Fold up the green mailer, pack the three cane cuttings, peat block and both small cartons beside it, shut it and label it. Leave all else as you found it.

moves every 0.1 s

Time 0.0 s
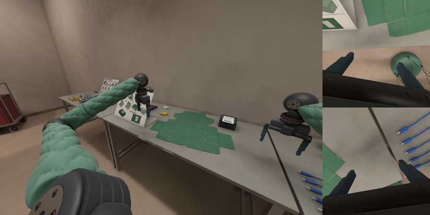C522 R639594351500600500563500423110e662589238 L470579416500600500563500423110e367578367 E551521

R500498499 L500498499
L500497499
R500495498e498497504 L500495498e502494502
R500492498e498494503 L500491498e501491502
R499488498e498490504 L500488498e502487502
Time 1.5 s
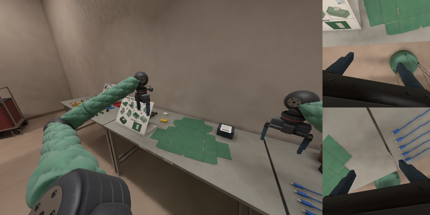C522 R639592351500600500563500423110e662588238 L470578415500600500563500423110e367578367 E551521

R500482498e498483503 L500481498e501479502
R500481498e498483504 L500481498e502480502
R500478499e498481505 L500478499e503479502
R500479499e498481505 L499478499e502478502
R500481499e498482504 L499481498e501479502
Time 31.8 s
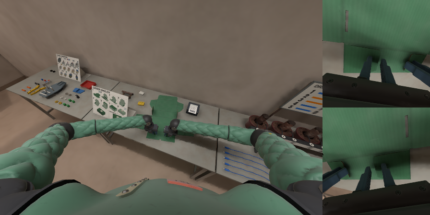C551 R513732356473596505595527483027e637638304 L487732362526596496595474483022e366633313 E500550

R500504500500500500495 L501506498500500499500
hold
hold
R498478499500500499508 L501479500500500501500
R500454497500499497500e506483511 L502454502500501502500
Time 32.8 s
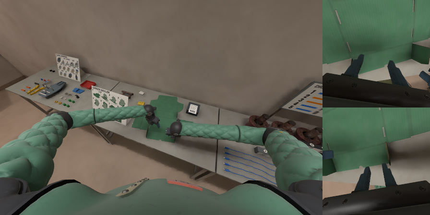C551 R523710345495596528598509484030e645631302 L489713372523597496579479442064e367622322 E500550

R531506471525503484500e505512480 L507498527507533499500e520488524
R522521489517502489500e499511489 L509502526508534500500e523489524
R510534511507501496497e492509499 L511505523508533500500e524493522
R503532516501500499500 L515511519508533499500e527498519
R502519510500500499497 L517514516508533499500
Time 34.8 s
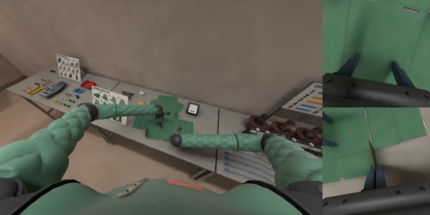C551 R531724346507590542599500483003e644637298 L504735390520598496482500402081e394623339 E500550

R502490510479500503497
R502488514475500504500e500480522
R503489515474500504500e497481524 L498509498
R503490517474500504506e494485523
R503492519476501504500e490491520
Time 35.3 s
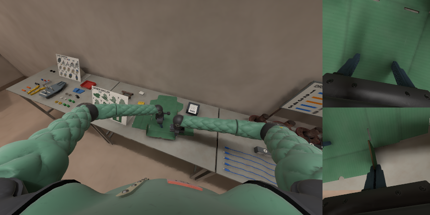C551 R532719352500600499599500484002e644627308 L504735390520598497484500401081e394623339 E500550

R503495521477501504500e485495519
R503497523480501503500
R505501528487500502506
R505506533
R505512533501501500506
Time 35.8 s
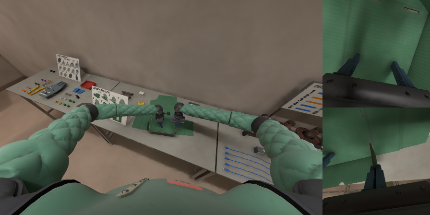C551 R534717365495594468599500484002e637626316 L504735390520598497484500401081e394623339 E500550

R504516529
R503512517
R501506505
hold
hold
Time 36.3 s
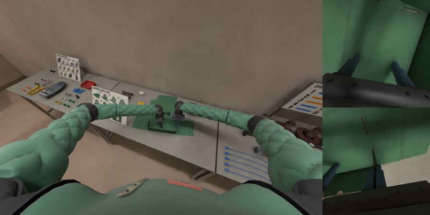C551 R536721373495595469599500483002e633627318 L504735390520598497484500401081e394623338 E500550

R499499499500500500500
hold
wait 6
R499499499500500500514
R499499499500500500510
hold
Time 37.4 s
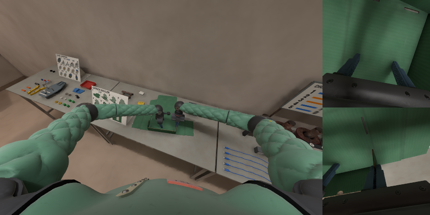C551 R535721373495595469599500483013e633627318 L504735389520598497484500401081e394623338 E500550

hold
hold
hold
R500493502500500500518
R501474510501500500500
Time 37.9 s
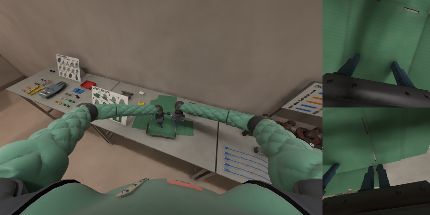C551 R536720373494595469599500483012e634627318 L504735389520598497484500401081e394623338 E500550

R502457520
R505459534497500500500
R507472546494500500500
R507487554493500501500e468491530
R507499556493500501500e459495531
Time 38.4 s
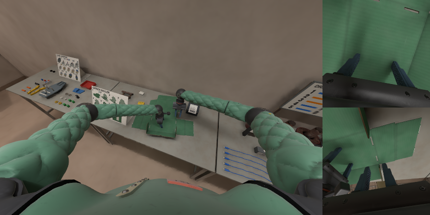C551 R539705393493593463599500483030e628619327 L504735389520598497484500401081e394623338 E500550

R508507557494500501500e451499531
R508511553494500501500e444500530
R508511548495500500500
R507510544495500500500
R504519525497500500500
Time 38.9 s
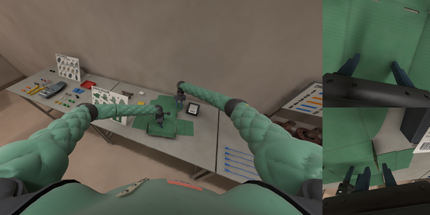C551 R544710422491587451599500483030e602618341 L504735389520598497484500401081e394623338 E500550

R499532497
R498536480501499499497
R499525483
R499513490
R500505495500500500497
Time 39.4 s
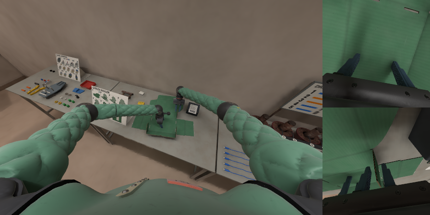C551 R543724418492587451599500484027e597624339 L504735389520598497484500401081e394623338 E500550

R500501498500500500497
R499499499500500500497
R499499499500500500497
R500498499500500500497
R500498499500500500497
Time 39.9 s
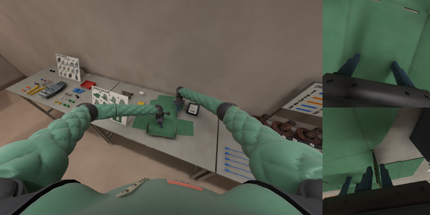C551 R543725418492586450599500484020e596625339 L505735389520598497484500401081e394623338 E500550

R500498499500500500497
R499499498500500500497
R500499499500500500497
R500499499500500500497
R500498499500501500497
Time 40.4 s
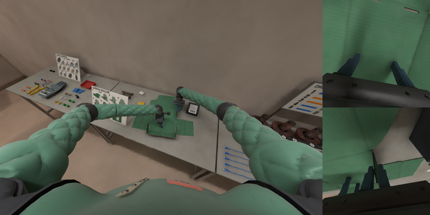C551 R543725418492586450599500484012e596625339 L505735389520598497484500401081e394623338 E500550

R499498498500500500497
Re487497506
R500499499500500500497
hold
R500498500500500499497
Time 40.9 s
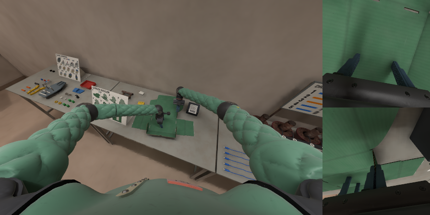C551 R543725418491586450599500483002e597624340 L505735389520598497484500401081e394623338 E500550

hold
R500496498505500499500
R500492493514500498506
R500489490521500497500
R500488486524500496500
